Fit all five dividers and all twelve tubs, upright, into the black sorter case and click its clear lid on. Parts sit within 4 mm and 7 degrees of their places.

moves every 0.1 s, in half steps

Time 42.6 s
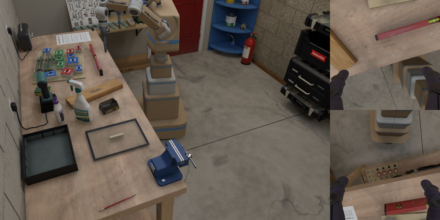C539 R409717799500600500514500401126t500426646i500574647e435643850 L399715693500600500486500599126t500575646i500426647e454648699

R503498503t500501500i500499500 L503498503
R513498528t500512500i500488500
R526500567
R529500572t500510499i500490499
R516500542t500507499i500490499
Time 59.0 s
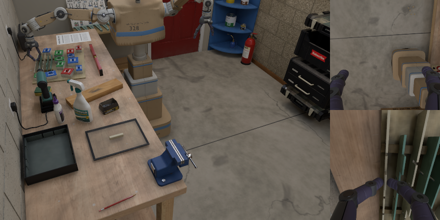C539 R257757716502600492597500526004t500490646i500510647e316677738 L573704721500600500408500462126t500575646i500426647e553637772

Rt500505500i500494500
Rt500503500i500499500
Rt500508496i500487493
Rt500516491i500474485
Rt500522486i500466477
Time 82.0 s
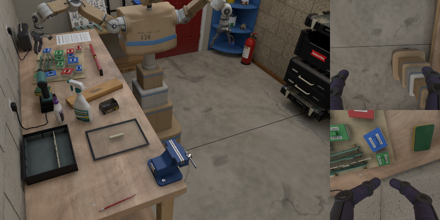C539 R291716666472596501488498401015t500484646i500516647e352646701 L597704684500600500409500460126t500575646i500426647e577637736

R468578588504582506500e475540497
R465576589504582506500e473546480
R465576589505582504500
R465576589507582505500
R467578590508580503500e474604444
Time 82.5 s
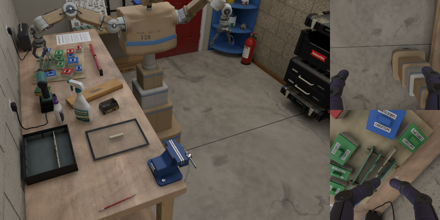C539 R282737688478595524425500434015t500484646i500516647e345660697 L597704684500600500409500460126t500575646i500426647e577637735

R469568578508570503500e483614443
R474554565505558504500e489612460
R483542545505540504500
R490532526503522503500
R494516515
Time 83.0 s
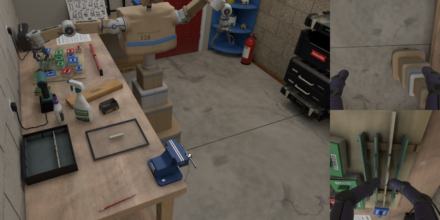C539 R276751702490593536404500473015t500484646i500516647e342684689 L597704684500600500409500460126t500575646i500426647e576638735

R500504506500502500500
R501498503500500500500 L501500503
hold
hold
hold
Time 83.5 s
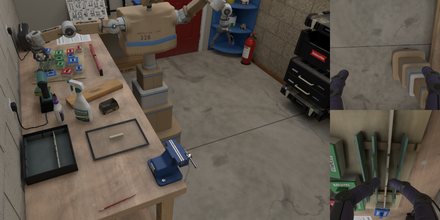C539 R276752703491593536403500474015t500484646i500516647e342684689 L597704684500600500409500460126t500575646i500426647e576638735

R502498505
hold
hold
hold
R494500511
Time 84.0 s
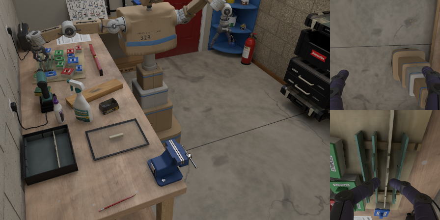C539 R275752703490593536403500474015t500484646i500516647e342684689 L597704684500600500409500460126t500575646i500426647e576638735

R489504519
R492508516
R497512508
R501516503
R502518501
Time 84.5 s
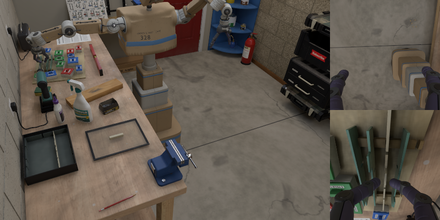C539 R274756705491593536403500474015t500484646i500516647e341685691 L597704684500600500409500460126t500575646i500426647e576638735

R501514503
R501510503
R502504505
hold
hold
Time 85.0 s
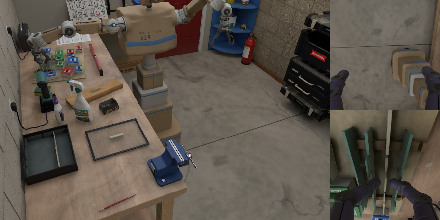C539 R274758705491593536403500474015t500484646i500516647e341685692 L597704684500600500409500460126t500575646i500426647e576638735

hold
R501496503t500504500i500495500
hold
Rt500504500i500495500
Rt500504500i500495500
Rt500504500i500495500
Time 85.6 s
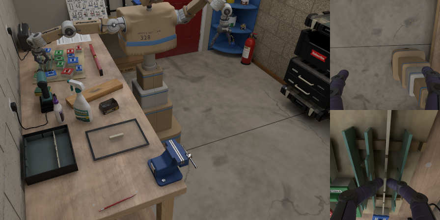C539 R274758705490593536403500474003t500490646i500509647e341685692 L597704684500600500409500460126t500575646i500426647e576638735

Rt500504500i500495500
Rt500503499i500494498
Rt500511494i500482490
Rt500519489i500471481
Rt500521488i500468479
